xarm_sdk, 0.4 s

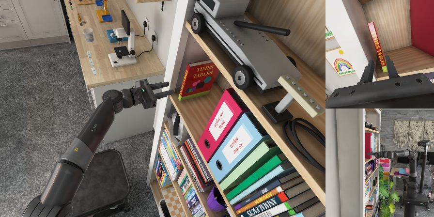R 439 -519 1449, 2 -100 1, -100 -2 -1, 34. Camera -65 -210 2067, 53 -32 -79, -37 -92 12
arm.set_servo_cartesian([439.4, -518.8, 1449.0, -47.3, -89.0, 138.3])
arm.set_gripper_position(261)

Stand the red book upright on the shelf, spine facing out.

arm.set_servo_cartesian([439.1, -494.3, 1448.3, -52.7, -89.1, 143.4])
